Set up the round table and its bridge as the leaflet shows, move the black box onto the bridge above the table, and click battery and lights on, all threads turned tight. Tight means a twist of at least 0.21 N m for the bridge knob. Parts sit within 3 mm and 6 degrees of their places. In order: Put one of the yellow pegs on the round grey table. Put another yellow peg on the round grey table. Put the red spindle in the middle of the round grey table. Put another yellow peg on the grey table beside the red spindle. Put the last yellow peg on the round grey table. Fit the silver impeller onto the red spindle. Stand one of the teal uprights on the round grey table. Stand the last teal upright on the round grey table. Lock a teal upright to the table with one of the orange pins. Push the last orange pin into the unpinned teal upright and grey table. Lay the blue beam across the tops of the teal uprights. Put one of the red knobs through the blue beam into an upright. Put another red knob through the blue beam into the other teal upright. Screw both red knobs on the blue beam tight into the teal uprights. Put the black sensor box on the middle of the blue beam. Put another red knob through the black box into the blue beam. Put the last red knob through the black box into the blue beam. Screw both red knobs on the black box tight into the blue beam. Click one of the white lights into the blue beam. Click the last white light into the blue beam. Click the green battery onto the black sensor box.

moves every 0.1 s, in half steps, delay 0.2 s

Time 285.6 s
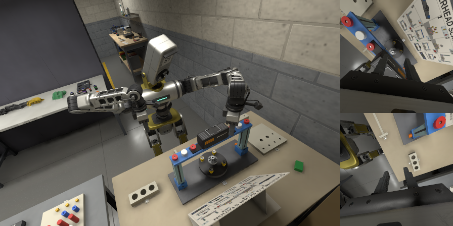C538 R445638397500600500523500403039e375589401 L547638374500600500454500411044e565605442

B482501434
R498500500 B481501429
B480501425
B479502422
B478502420
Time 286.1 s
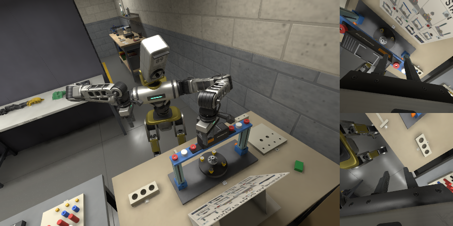C538 R423638411500600500499500400039e357589431 L516638365500600500434500425044e551605426

L500500500 B477502418
B477502417
B477502416
B477501417
B478501419
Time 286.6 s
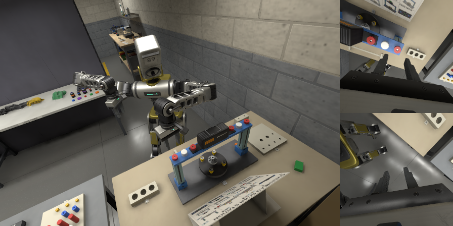C538 R401638437500600500468500405039e344589475 L476638364500600500414500448044e528605412

B479502422
B480502426
B481501430
B482501434
L500500500 B483501440
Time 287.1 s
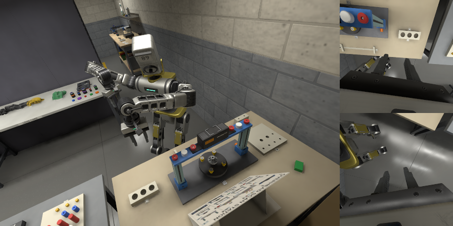C538 R389637466500600500442500418039e345589520 L439638374500600500403500475044e503605405

B485501446
B487500453
B490500460
L502500500 B492500469
B494500477
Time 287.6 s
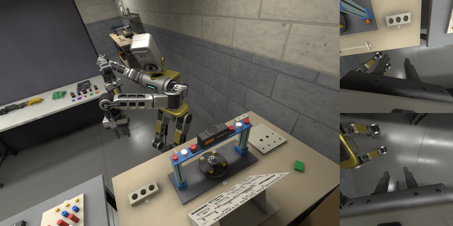C538 R385637488500600500427500432039e354589551 L416638388500600500400500496044e483605406

R502500498 B495500485
L502500498 B497500493
R500500498 B497500501
B493500511
L500500500 B486500521
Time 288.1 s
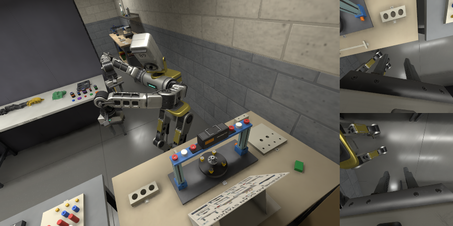C538 R386638495500600500423500437039e360589562 L410638393500600500400500502044e478605407

B480500530
L504498501 B474499538
R502500498 B468499546
B462498554
B458498560
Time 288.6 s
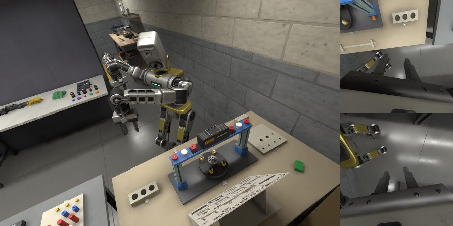C538 R395638493500600500429500429039e362589558 L430638395500600500400500492044e493605414

L502498502 B454497566
L502500500500498500500 B451497572
B448496576
B446496579
B445496581
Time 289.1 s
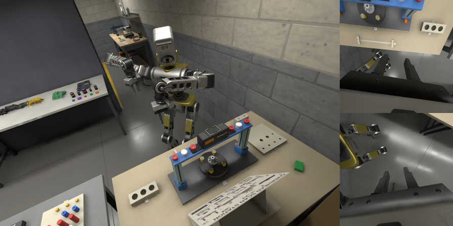C538 R420638495500600500449500414039e372589550 L479638408500600500406500467044e533605441

B444496582
R500500500 B444495582
B444495581
B446496579
B448497576
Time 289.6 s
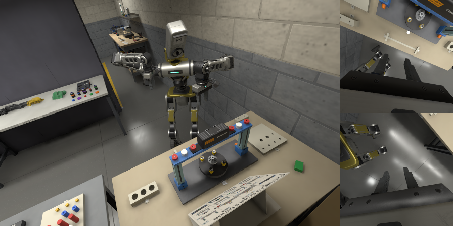C538 R449638507500600500477500403039e386589544 L531638441500600500420500440044e573605488

B452497571
L498500500 B455497566
B459498560
B464498553
L500500498 B469499546
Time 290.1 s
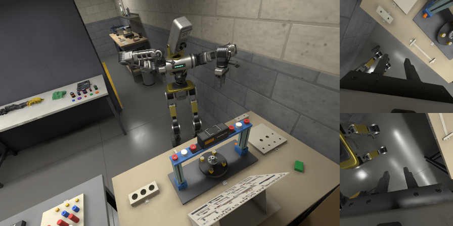C538 R472638525500600500506500400039e403589543 L569638486500600500441500420044e597605548

B474499538
B480499529
R498500500 L498500498 B487500519
B493500510
L499502496500502500500 B500500502
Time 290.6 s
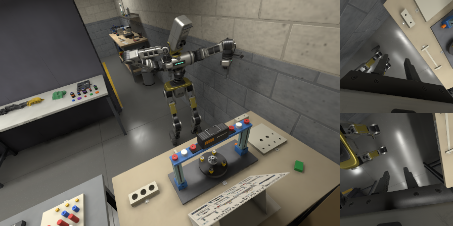C538 R480637535500600499519499402039e409589543 L581638508500600500451500413044e601605572

B509500496
B519500490
B528500485
R499502496 B537500481
B545499477
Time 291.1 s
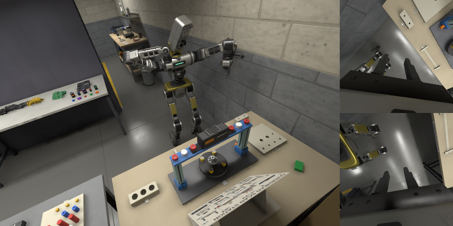C538 R480637531500600499518499402039e409589541 L581638503500600499450500414044e602605570

L497502496 B552498473
L497502496 B558498470
L498500498 B563498467
R500500500 B567498465
B569498464
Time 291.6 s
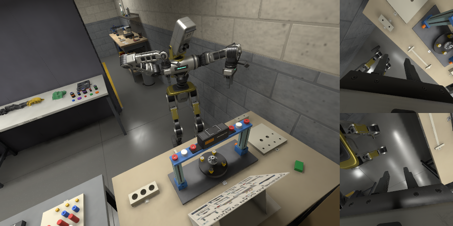C538 R477638506500600499508499400039e408589525 L575638468500600500441500419044e602605536

B569498464
B568498465
B566498466
B562498467
B557498470
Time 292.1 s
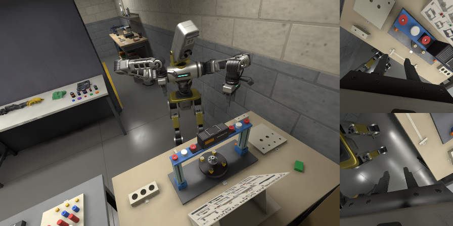C538 R470638473500600500495500400039e403589501 L561638422500600500431500428044e597605486

B551499473
B545499477
B536499481
L502500502 B527499486
B518500491
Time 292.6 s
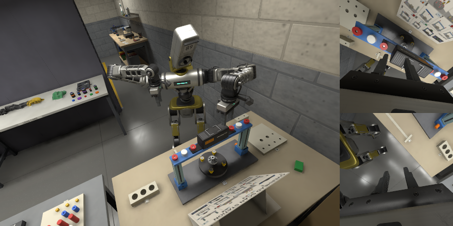C538 R461638448500600500484500401039e397589482 L546638389500600500424500435044e589605446

L503498504 B508500496
hold
hold
hold
hold
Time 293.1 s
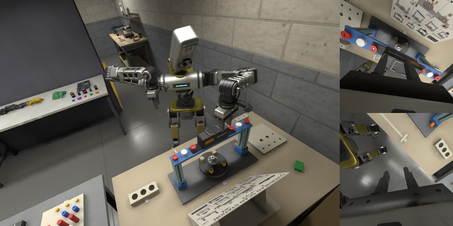C538 R458638443500600500482500402039e395589477 L543638382500600500423500437044e585605436

hold
R500500500
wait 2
L526518498497498496505
L556538495495496495513
L582558493494494491500
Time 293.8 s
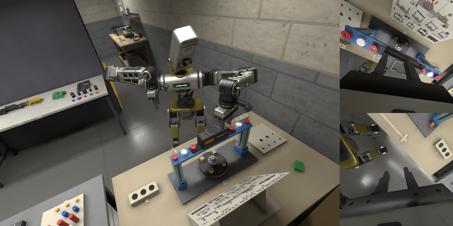C538 R458638443500600500482500402039e395589477 L543638382500600500423500437044e586605436

L598568493492492489507
L604572492490492489500e564530532
L606572491490492489505
L604572492492492487500
L604572492492492487500
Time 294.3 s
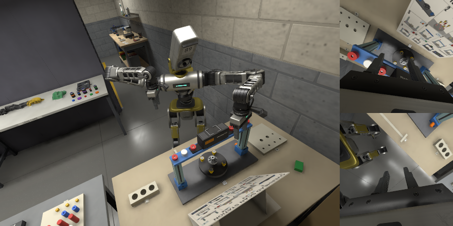C538 R458637443500600500482500402039e395589477 L567655380509599493427502432070e603614444

L604572492490492489500
L604572492490494489500
L604572492490494489500e532522533
L604570492488492490500
L604568492488492490500
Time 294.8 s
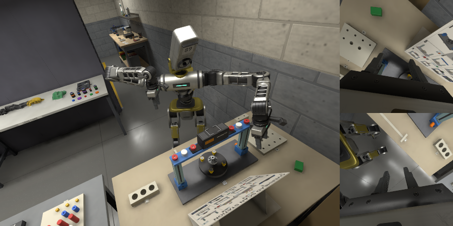C538 R458638443500600500482500402039e395589477 L593673378519597486432504427069e612622451

L606572493490492487500
L606572491490492487500
L604572490488492490500
L604570492488492490500
L602570492488494490500
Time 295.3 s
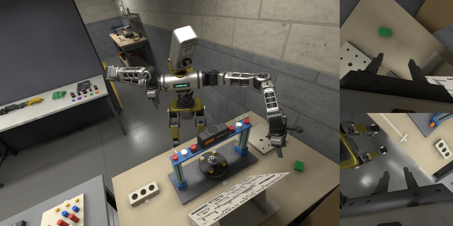C538 R458638443500600500482500402039e395589477 L621692376531593479437503422069e618629457

L598572491488494490500
L588574492489494492500e485528482
L554570494
L519558495496498499500
L500534498
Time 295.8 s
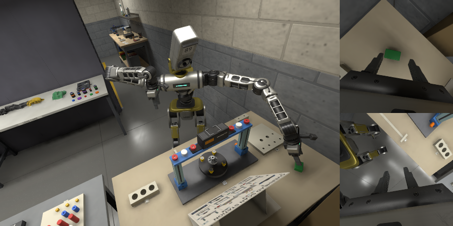C538 R458637443500600500482500402039e395589477 L648712374540587473443501418069e617638456

L498510498
hold
hold
hold
hold
hold
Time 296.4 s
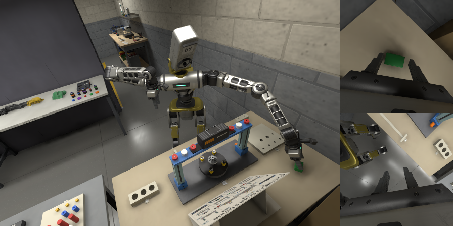C538 R458638443500600500482500402039e395589477 L651720373541587472443500418069e614641453

L498500500
hold
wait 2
L504518501500502498500
L508536501
L506542499500502500500
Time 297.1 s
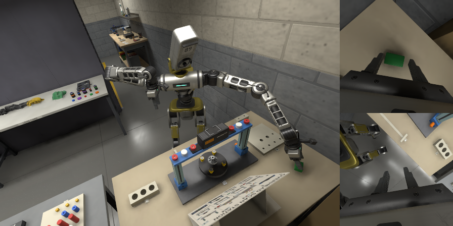C538 R458638443500600500482500402039e395589477 L651720373541587471443499418069e614641453

L502536500
L500522500
L500508500500500500477
hold
hold
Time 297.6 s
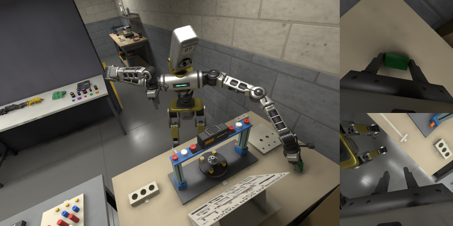C538 R458638443500600500482500402039e395589477 L652729374541586471442500418069e611647451

hold
L500494500
L498468500
L492438501
L460418504500506500500
L426412508500510500500
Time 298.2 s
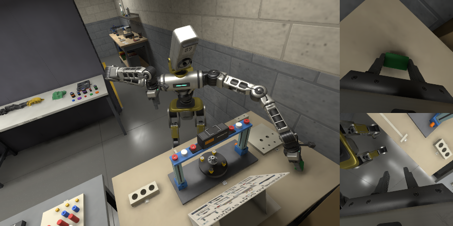C538 R458638443500600500482500402039e395589477 L651722374541586471442500418059e614643453

L408414508502512500500
Re500500502 L404416509502512502500e519464527
L402418509502512502500e511470520
L401418512502512502500e506474513
L400418510500512502500e500476502
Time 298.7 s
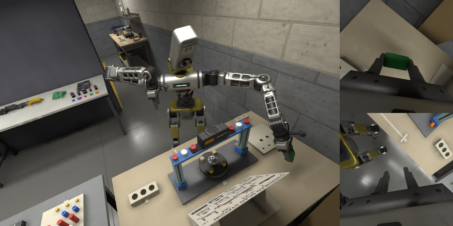C538 R458638443500600500482500402039e395589477 L630701375538587467435500424059e620633461

L402418509500514500500
L400418510502514500500
L400418508502512502500
L400418508502512502500
L400418508500514500500
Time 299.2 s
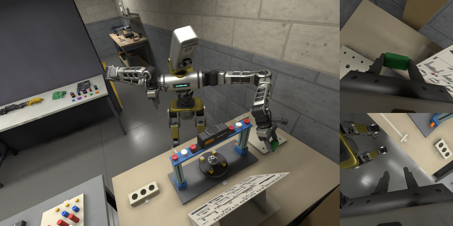C538 R458638443500600500482500402039e395589477 L604679378533587463426500433059e621627462

L400418510500514500500e470462466
L400418510502512500500e464454463
L400416510500512500500e458452462
L400418510500514500500
L402418509500514500500
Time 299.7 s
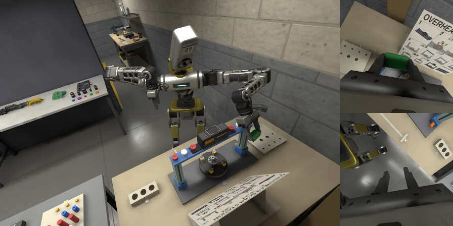C538 R458638443500600500482500402039e395589477 L578657381529587460419500442059e614618454

L402418507500512500500
L396426508500512500500
L388440512500514500500e428452469
L384466512498514500500e424462469
L388494512498512500500e426476469
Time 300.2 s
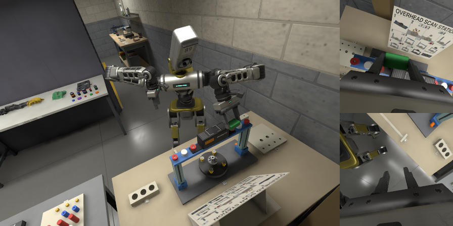C538 R458638443500600500482500402039e395589477 L550636383524587457412500452059e599606444

L426526506
L468544503500504500500
L496534501
L502512500
hold
